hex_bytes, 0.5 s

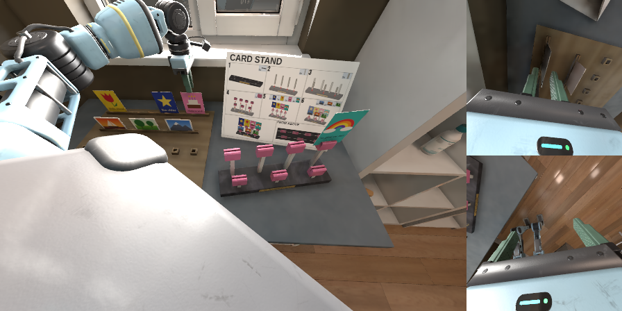R 362 196 -48, 0 100 1, 78 1 -62, 110. L -170 333 574, 1 100 0, -4 0 -100, 24. Base. Head 38 54. Camera 483, 0 81 59, 100 0 0

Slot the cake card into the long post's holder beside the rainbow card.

80080080080080080000080A7FE9A0800800800C80800800800800800
